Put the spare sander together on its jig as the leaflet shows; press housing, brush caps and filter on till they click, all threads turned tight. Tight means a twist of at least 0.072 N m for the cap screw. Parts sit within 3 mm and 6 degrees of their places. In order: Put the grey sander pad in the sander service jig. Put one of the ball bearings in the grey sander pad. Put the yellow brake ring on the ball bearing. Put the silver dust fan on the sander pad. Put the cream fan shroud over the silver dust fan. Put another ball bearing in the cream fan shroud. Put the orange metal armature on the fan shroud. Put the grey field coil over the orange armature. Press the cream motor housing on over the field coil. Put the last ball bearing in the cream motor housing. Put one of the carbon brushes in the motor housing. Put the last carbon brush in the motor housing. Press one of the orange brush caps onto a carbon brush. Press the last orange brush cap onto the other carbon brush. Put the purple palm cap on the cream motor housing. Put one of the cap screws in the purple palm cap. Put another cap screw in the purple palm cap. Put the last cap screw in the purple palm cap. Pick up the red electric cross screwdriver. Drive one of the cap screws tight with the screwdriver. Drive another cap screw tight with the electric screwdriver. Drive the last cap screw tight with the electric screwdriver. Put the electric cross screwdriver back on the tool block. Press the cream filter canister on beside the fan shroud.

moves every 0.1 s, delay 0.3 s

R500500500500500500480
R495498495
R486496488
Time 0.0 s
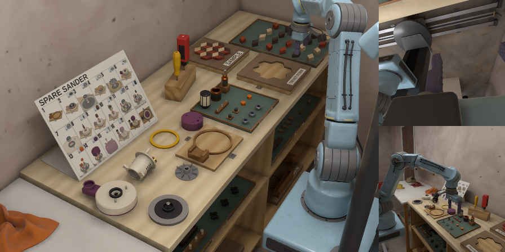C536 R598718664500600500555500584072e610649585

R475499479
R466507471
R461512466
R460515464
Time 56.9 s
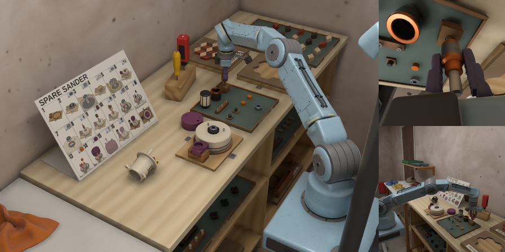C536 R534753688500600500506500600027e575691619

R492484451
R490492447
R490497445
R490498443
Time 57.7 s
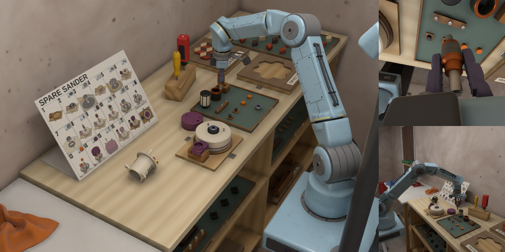C536 R527740648500600501506499600027e582660596

R490499444e501483475
R491500445e500486476
R491503446
R491507452
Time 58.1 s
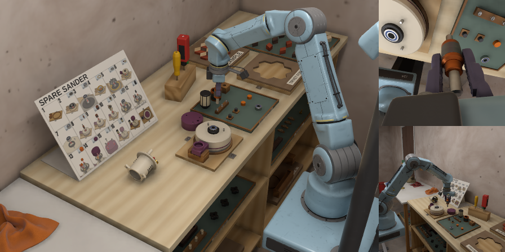C536 R523740624500600501506499600027e582651583

R494512465
R497512479
R499506491
hold
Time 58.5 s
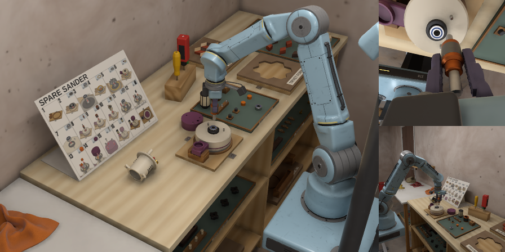C536 R519743604500600501506499600027e580647575

hold
hold
R500500500500500501500
R500501500
R500503500
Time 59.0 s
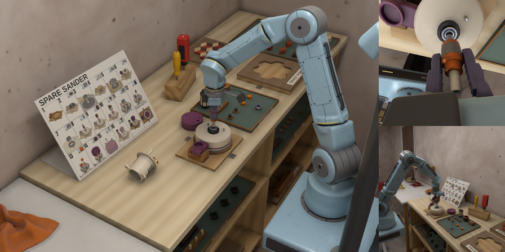C536 R519745601500600500506500600027e580647574

R499504500
R500504500
R500504500
R500504500
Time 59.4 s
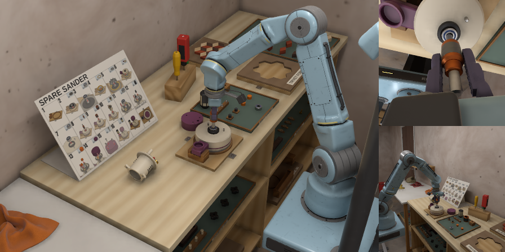C536 R519746601500600500506500600027e579647575

R500504500501500500500
R500504500
R500504500
R500505500
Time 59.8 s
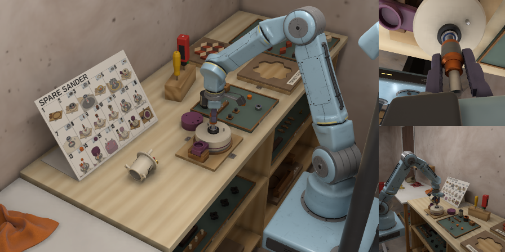C536 R519748601499600501506499600027e579648576

R500504500
R500504500
R500504500
R500504500
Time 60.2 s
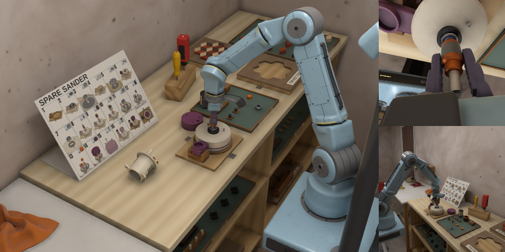C536 R519751601499600501506499600027e578648577

R500504500
R500503500
R500502500
R500501500
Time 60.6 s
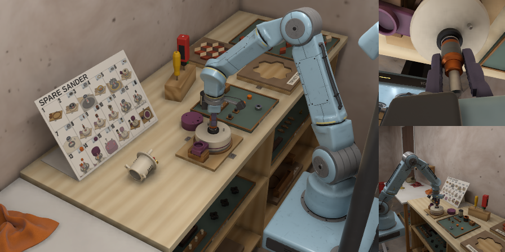C536 R519753601499600501506499600027e577649578

hold
hold
R500501500500500500533
hold
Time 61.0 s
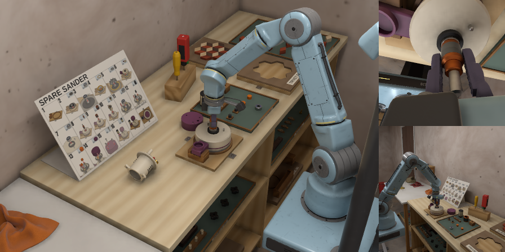C536 R519753601500600501506499600027e576649578

hold
hold
hold
hold
hold
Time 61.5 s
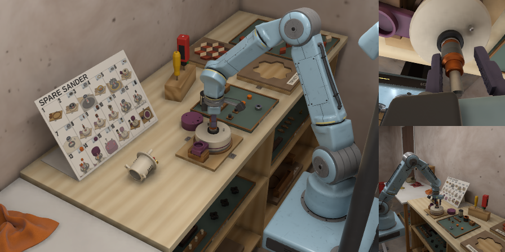C536 R518754601500600501506499600055e576649578

R500500499
R500494499
R500482499
R501467501
R501455505
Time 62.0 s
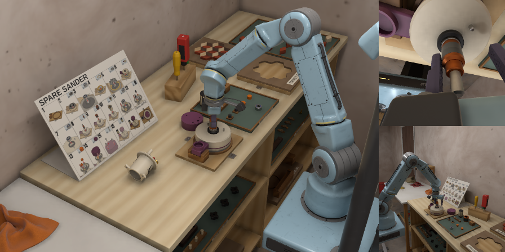C536 R518753601500600501506499600060e577649577

R501455515
R502467531499500500500
R503485546
R504503553
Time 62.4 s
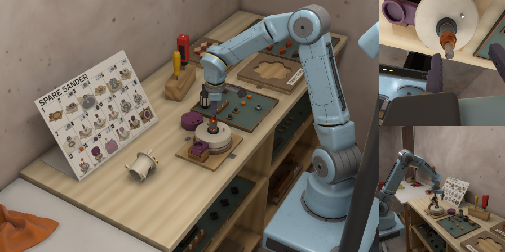C536 R519736604499600501506499600060e582644571

R504514554e496521537
R503518554
R504519554
R504520553
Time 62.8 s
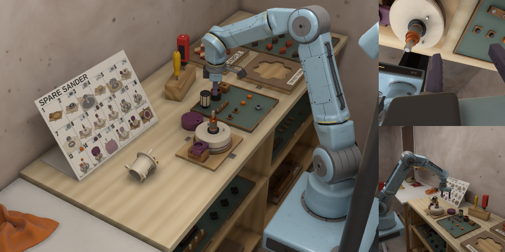C536 R520734625499600500506500600060e582650582

R504520553
R504521553
R504525550
R503531546500500500500
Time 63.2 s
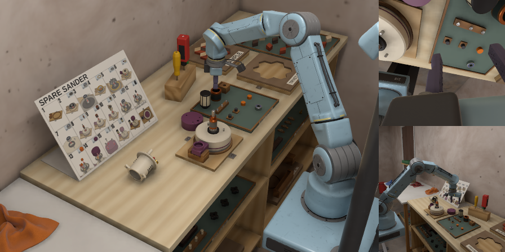C536 R522743648499600500506500600060e579662598

R502534537
R501533523
R501524510
R500511503
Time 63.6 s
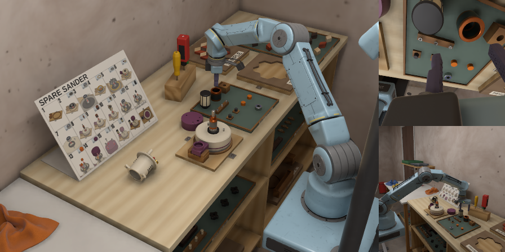C536 R524755668500600499506501600060e575678610

hold
hold
hold
hold
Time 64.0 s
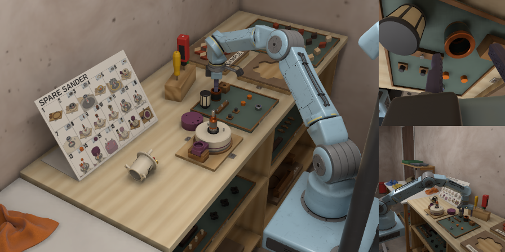C536 R524762671500600500506500600060e575682613

R500507500500500499500
R500514501
R500518501
R500516501e502509506
R500510501
R500504503
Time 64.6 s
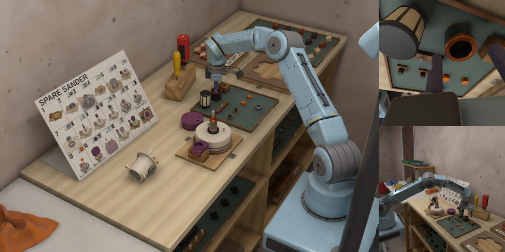C536 R524766671500600500506500600060e574685614

hold
hold
hold
R500500500500500500460
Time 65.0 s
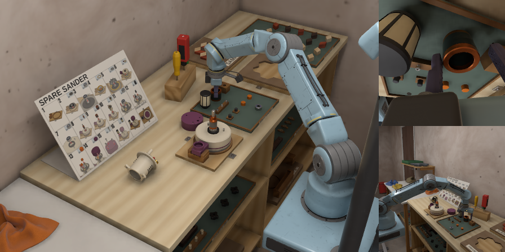C536 R524769672500600500506500600060e574687616

R500500500500500500460
R500500500500500500460
R500500500500500500460
R500500500500500500490
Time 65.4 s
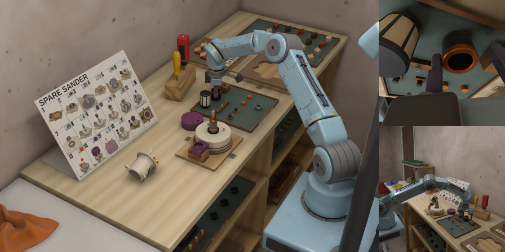C536 R524769672500600500506500600050e574687616

R500500500500500500490
R500498500500500500490
R500488499
R500475497
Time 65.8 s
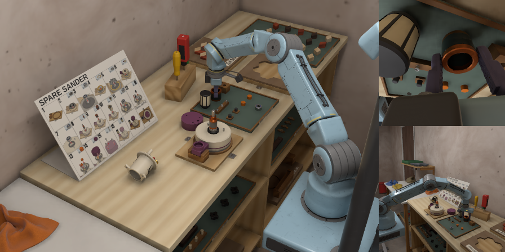C536 R524769672500600500506500600044e574687616

R500462490
R499454483
R498455473
R497461465
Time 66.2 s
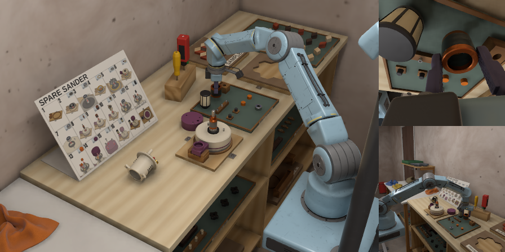C536 R524760670500600500506500600044e575681613

R496468458
R496473453
R496476451
R496478450
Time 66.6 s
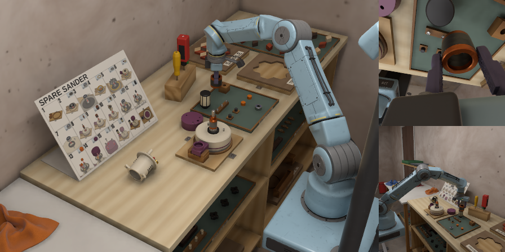C536 R523743655500600500506500600044e578666601

R496479450e509475469
R496479449
R496479450
R495480450
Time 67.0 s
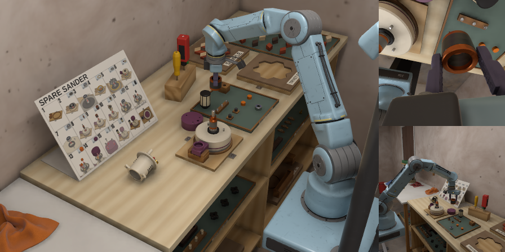C536 R521733634500600500506500600044e581653587

R495488449
R496499451
R497517460
R498532472
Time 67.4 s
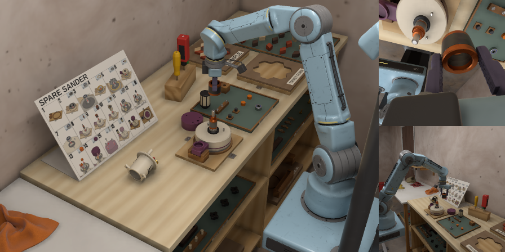C536 R519726612500600500506500600044e584645573

R499535486
R499528494
R500515498
hold
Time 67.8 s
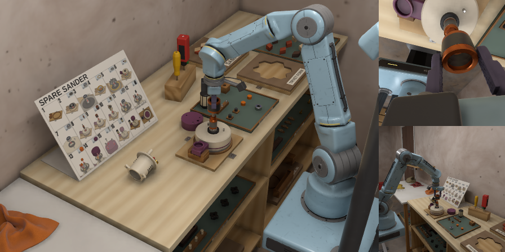C536 R518737599501600500506500600044e581644570

hold
hold
hold
R501500501
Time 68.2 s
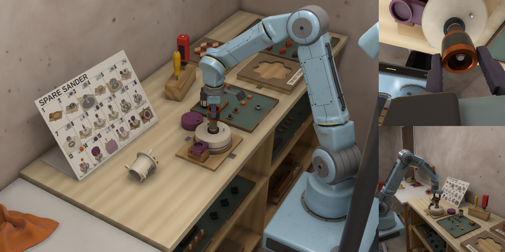C536 R518741599500600500506500600044e580645571

R501501502
R501503501
R500504500
R500505500
R500505501
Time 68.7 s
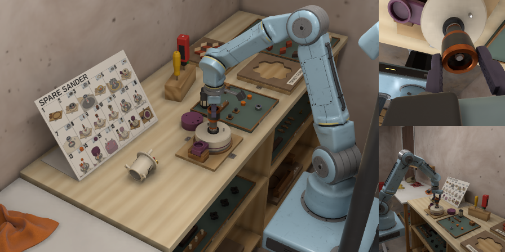C536 R518742599500600500506500600044e580645572

R500505500
R500505500
R500505500
R500504500
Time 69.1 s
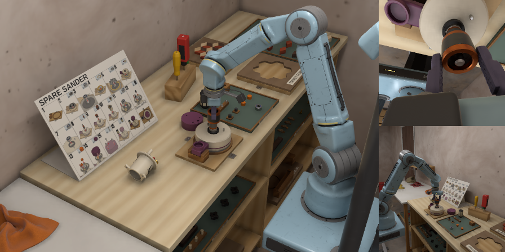C536 R518745599500600500506500600044e579646573

R500504500
R500505500
R500505500
R500504500
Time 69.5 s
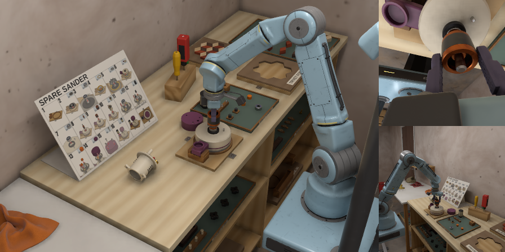C536 R518747599500600500506500600044e578647574

R500504500
R500505500
R500505500
R500505500
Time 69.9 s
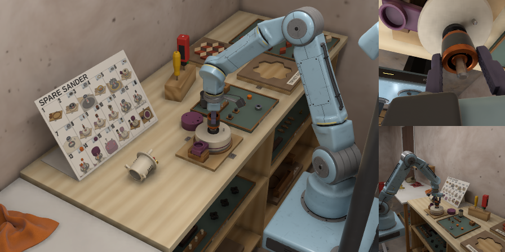C536 R518749599500600500506500600044e577648575

R500505500
R500504500
R500503500
R500502500
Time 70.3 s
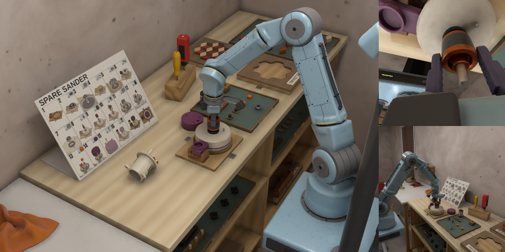C536 R518752599500600500506500600044e576649576

R500501500
hold
hold
R500501500500500501528
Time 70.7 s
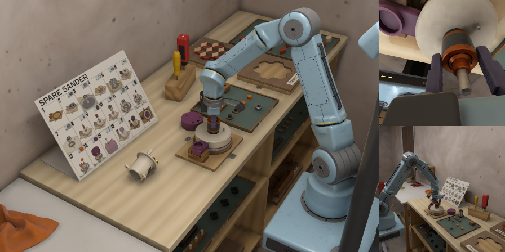C536 R518753599500600500506500600044e576649577

hold
hold
hold
hold
hold
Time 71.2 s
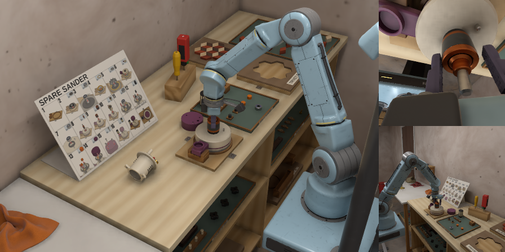C536 R518753599500600500506500600065e576649577

hold
R500499499
R500493498500499500500
R498483497500497500500
R488478492500491500500e503496495
R473482482500483500500e493501499
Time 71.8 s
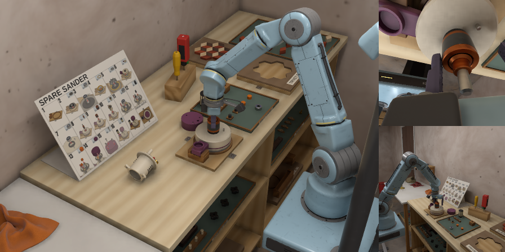C536 R518752599500600500505500600072e576648576

R461490474500478500500e482507501
R455497470500476500500e474511503
R454501469500475501500e470515504
R454503468500475501500e468517504
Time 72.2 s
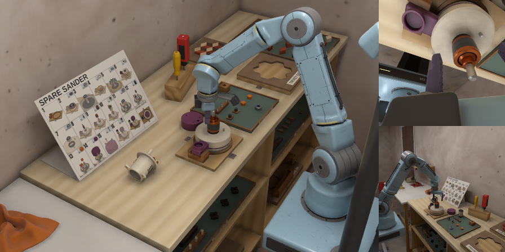C536 R508745592499600500483500598072e574649575

R455504468500476501500
R454505468499475501500
R454506469499475500500
R455509470500476500500
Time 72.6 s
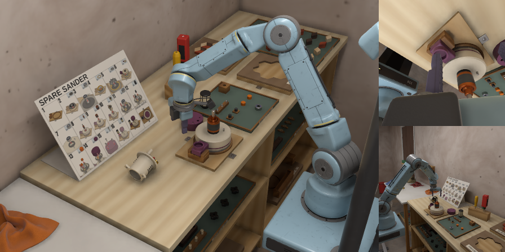C536 R488746578499600500448500585072e560656576

R462513473500479501500
R473517481500483501500
R486514491500489501500
R495507497
